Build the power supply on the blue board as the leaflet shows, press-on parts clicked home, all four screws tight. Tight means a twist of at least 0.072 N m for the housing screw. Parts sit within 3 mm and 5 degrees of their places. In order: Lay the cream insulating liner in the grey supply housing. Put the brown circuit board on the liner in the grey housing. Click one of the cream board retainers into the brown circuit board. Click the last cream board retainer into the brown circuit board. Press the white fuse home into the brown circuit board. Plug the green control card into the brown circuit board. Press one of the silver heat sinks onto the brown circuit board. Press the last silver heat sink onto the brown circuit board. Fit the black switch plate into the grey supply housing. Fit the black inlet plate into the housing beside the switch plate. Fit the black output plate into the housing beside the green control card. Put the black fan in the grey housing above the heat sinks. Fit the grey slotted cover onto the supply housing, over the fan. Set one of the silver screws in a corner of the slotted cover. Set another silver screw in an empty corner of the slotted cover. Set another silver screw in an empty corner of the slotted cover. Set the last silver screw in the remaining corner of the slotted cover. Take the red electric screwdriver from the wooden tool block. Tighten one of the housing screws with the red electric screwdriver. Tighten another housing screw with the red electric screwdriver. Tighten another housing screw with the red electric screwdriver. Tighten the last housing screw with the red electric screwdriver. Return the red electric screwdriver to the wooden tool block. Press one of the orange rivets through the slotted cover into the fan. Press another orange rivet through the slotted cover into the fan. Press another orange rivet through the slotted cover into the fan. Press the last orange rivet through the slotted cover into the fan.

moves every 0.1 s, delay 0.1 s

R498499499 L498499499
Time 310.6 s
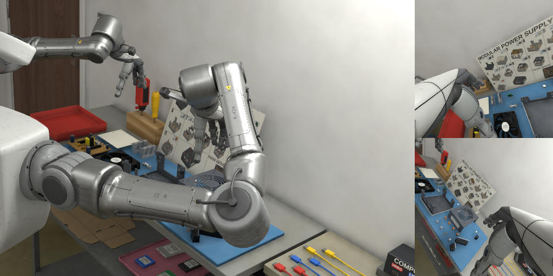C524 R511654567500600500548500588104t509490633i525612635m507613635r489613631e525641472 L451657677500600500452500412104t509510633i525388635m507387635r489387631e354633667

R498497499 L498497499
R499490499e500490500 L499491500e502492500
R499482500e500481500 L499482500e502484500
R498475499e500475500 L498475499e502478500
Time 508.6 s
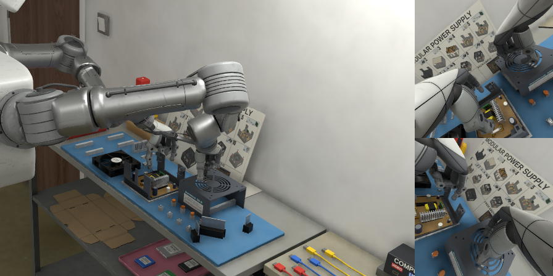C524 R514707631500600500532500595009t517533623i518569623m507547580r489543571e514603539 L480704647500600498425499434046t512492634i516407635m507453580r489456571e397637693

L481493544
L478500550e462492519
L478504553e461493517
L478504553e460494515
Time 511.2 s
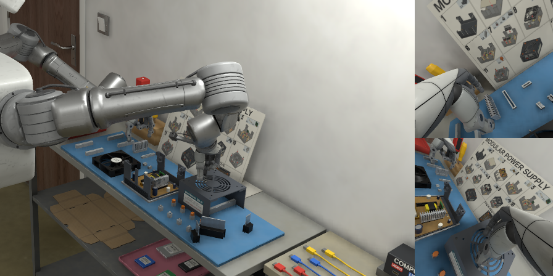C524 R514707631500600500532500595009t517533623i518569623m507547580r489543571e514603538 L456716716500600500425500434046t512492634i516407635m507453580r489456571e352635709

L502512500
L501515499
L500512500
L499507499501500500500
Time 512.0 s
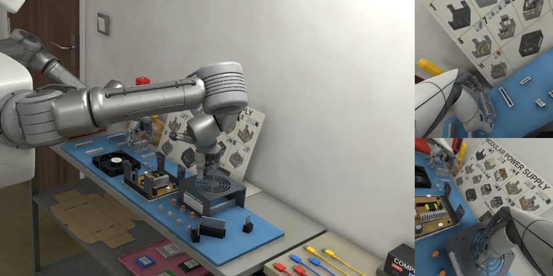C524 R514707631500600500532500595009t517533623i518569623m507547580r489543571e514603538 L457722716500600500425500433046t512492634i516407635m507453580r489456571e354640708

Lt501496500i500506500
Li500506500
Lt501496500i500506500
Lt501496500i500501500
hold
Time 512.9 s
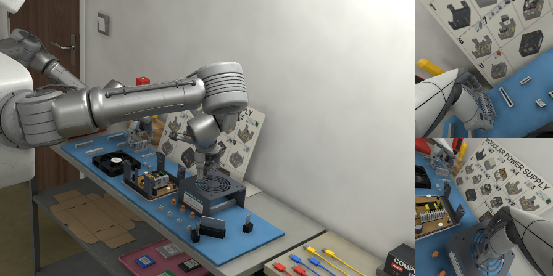C524 R514707631500600500532500595009t517533623i518569623m507547580r489543571e514603538 L457722717500600500425500433036t513486634i516413635m507453580r489456571e354640708

Lt502469493i503533492r500500497
Lt502467493i503533492m500500497r500500497
Lt502468493m500500497r500500497
Lt502468493m500500497r500500497
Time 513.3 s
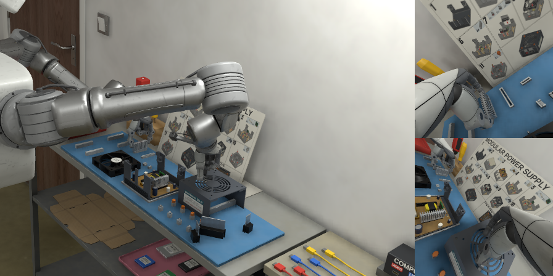C524 R514707631500600500532500595009t517533623i518569623m507547580r489543571e514603538 L457722717500600500425500433034t513484634i516415635m507453575r489456567e354640708

L499499499t502468493m500500497r500499497
L499495499t502468493m500500497r500499497
L499490499t502468493m500500497r500499497
L499483499t502468493i504533492m500500497r500499497e502488501
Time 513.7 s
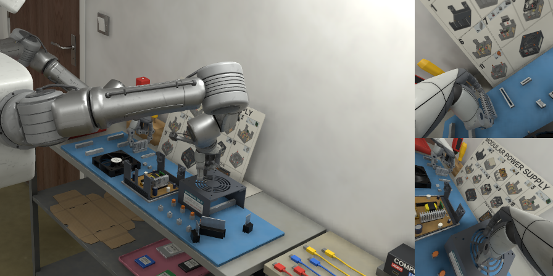C524 R514707631500600500532500595009t517533623i518569623m507547580r489543571e514603538 L457721717500600500425500433034t513484634i516415635m507453572r489455563e354640709

L500477497t502468492m500499497e501485501
L504474484t502467492r500499499e506485501
L508476469t502467493
L511479456t502468493
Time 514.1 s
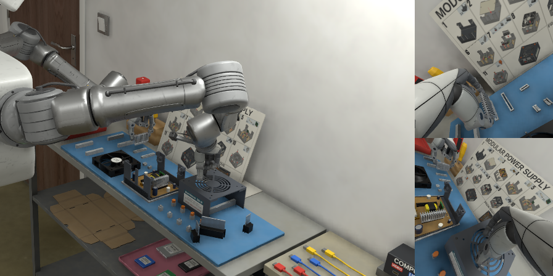C524 R513707631500600500532500595009t517533623i518569623m507547580r489543571e514603539 L458712712500600500425500433035t513484634i517415635m507452568r489454561e354634709

L513481449t502468493
L513483445t502468492e525497497
L513483445t502467492e531498495
L514484445t502467492e532498494
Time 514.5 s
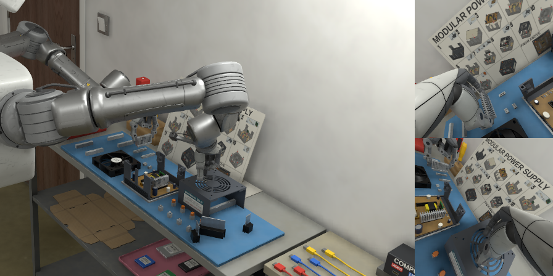C524 R514707631500600500532500595009t517533623i518569623m507547580r489543571e514603539 L462705692500600500425501433035t513484634i517415635m507452568r489454561e361633708

L514483446499501500500t502468493e535498492
L513486448t502468493e535497491
L512488452t502468493
L509497460t502468493
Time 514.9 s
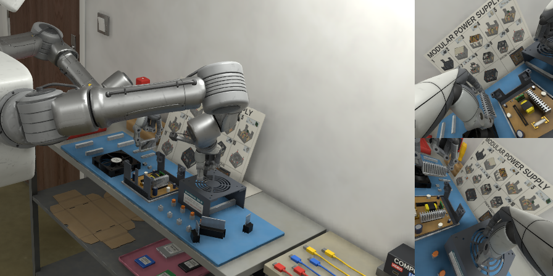C524 R514707631500600500532500595009t517533623i518569623m507547580r489543571e514603539 L468699670501600500425500434035t513484634i517415635m507452568r489454561e374632705

L506507470t502468493
L503522482t502468493
L501532490t502468493
L500537496t502468493e505524494
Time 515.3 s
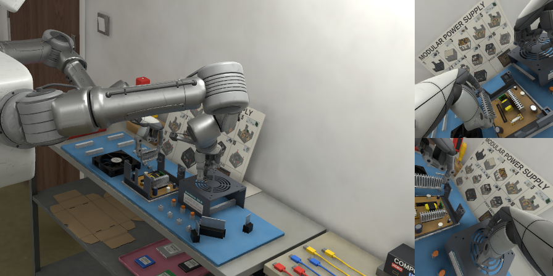C524 R514707631500600500532500595009t517533623i518569623m507547580r489543571e514603539 L470704659500600500425500434035t513484634i517415635m507452568r489454561e384636700

L499536499t502468493
L498523499t502468493
L498508500t502468493
Lt502468492
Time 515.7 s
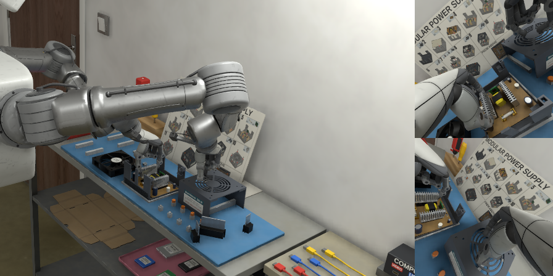C524 R514707631500600500532500595009t517533623i518569623m507547580r489543571e514603539 L470717658500600500425500434035t513484634i517415635m507452568r489454561e385645698

Lt502468492
Lt502468493
Lt502468493
Lt502468493
Lt502467493
Lt502467493
Lt502468493
Lt502467492
Lt502467492
Lt502467492
Lt502467493
L499499501t502467493
L499500503500499501500t502467493
L500500503500498502500t502467492
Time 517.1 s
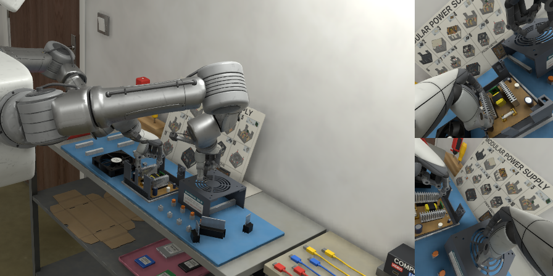C524 R514707631500600500532500595009t517533623i518569623m507547580r489543571e514603539 L470717658500600500425500434035t513485634i517415635m507452568r489454561e384645699

L500500501t502467492
Lt502467492
Lt502467493
Lt502467493
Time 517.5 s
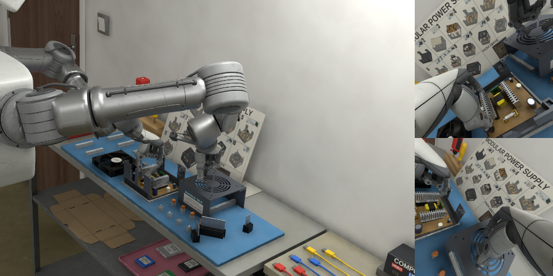C524 R514707631500600500532500595009t517533623i518569623m507547580r489543571e514603539 L470717659498600500426499433035t513485634i517415635m507452568r489454561e385645698

L498500499t502467492
L499502499t502467492
L499504499501501500500t502467492
L499505499t502467492
L499504499500500500500t502467492
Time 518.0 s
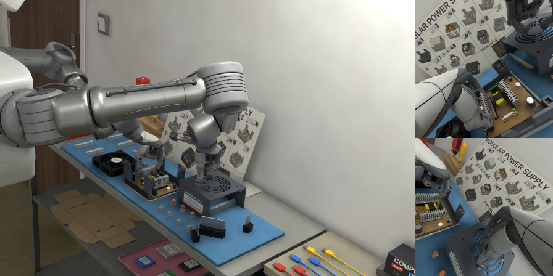C524 R514707631500600500532500595009t517533623i518569623m507547580r489543571e514603539 L470718659498600500426499433035t513484634i517415635m507452568r489454561e385646698

Lt502468493
Lt502468493
Lt502468493
Lt502467492
L498500500t502467492
L499503500t502467492
